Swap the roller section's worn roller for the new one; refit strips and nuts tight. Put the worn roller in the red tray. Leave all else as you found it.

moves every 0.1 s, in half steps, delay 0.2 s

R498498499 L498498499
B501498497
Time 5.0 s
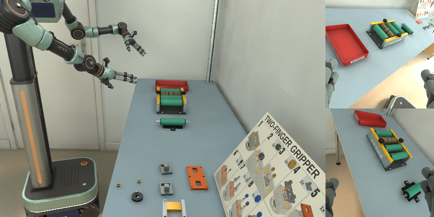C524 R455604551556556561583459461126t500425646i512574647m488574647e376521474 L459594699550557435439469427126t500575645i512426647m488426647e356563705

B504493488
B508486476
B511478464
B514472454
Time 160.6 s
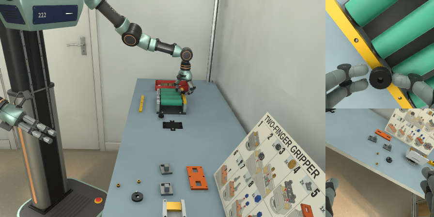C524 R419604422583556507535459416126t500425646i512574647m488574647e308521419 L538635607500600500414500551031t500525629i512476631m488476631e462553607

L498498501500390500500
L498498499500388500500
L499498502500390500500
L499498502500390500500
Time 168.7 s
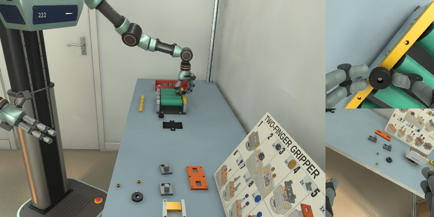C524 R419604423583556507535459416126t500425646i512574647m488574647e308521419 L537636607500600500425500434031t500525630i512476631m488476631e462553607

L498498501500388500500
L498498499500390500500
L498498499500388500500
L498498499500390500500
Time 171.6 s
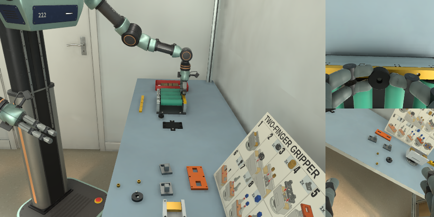C524 R419604422583556507535459416126t500425646i512574647m488574647e308521419 L537636607500600500489500401021t500520629i512483631m488483630e461553607

L499498502500610500500
L499498502500610500500
L499498502498612499500
L499498502498610499500
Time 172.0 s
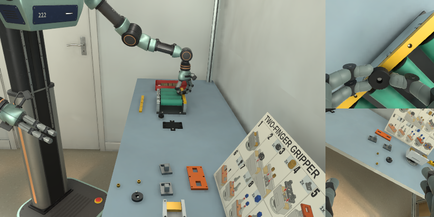C524 R419604422583556507535459416126t500425646i512574647m488574647e308521419 L537636607500600500419500441021t500521629i512483631m488483630e461553607

L499498502500612500500
L498498499500612500500
L498498499500608500500
L500498500500610500500
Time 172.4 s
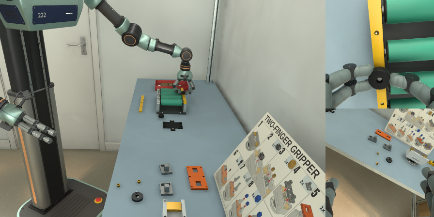C524 R419604422583556507535459416126t500425646i512574647m488574647e308521419 L537636607500600500402500521021t500521629i512483631m488483630e461553607

L500498500500610500500
L498498499500610500500
L498498499500612500500
L498498499500612500500
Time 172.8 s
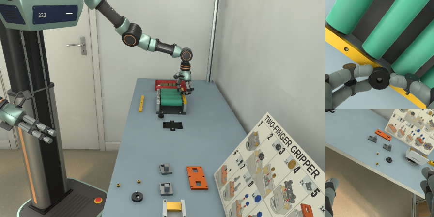C524 R419604423583556507535459416126t500425646i512574647m488574647e308521419 L537636607500600500448500586021t500521629i512483631m488483630e462553607

L498498499500612500500
L498498499500610500500
L498498499500610500500
L498498499498612499500
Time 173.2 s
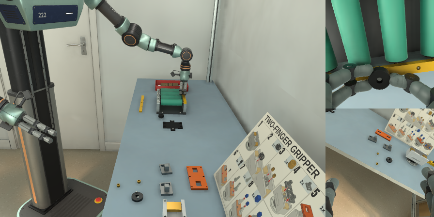C524 R419604423583556507535459416126t500425646i512574647m488574647e308521419 L537636607500600500529500596021t500521629i512483631m488483630e462553607

L498498499498612499500
L498498499501604498500
L498498499501568498500
hold
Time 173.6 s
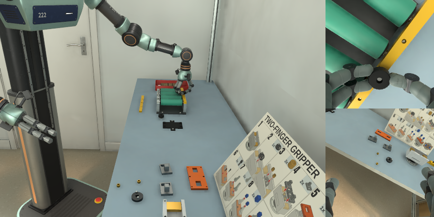C524 R419604423583556507535459416126t500425646i512574647m488574647e308521419 L537636607500600499590501544021t500521629i512483631m488483630e462553607

hold
L498498501500500500500
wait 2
L498498499500498500500t500494497i500505497m500504498
L498498499500496500500t500498499i500502499m500502499
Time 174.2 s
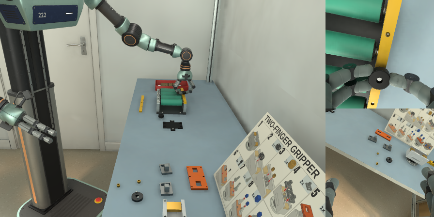C524 R419604423583556507535459416126t500425646i512574647m488574647e308521419 L537636607500600500599500515021t500521629i512483631m488483630e462553607

L498498499500494500500t500501500i500499500m500499500
L498498499500488500500t500502500i500498500m500498500
L498498501500454500500t500503500i500497500m500497500
L498498501500414500500t500504500i500496500m500496500
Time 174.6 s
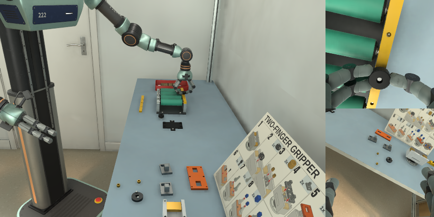C524 R419604423583556507535459416126t500425646i512574647m488574647e308521419 L537636607500600500598500518022t500521629i512482631m488482630e462553607

L498498501500398500500t500504500i500494500m500495500
L498498501500394500500t500502500i500496500
L498498501500392500500t500499500m500498500
L499498502500392500500t500499500
